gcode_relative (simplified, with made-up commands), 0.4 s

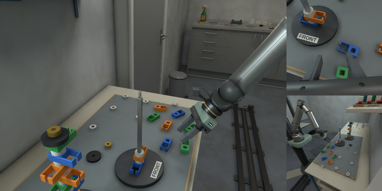R 543 129 107, 60 22 -77, 34 -94 0, 48. Base. Camera 496 734 566, 27 -84 -46, -95 -32 2

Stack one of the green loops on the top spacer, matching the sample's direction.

G91 G1 X-23.6 Y-80.0 Z-8.9 A0.1 B-0.7 C16.5 S48.3
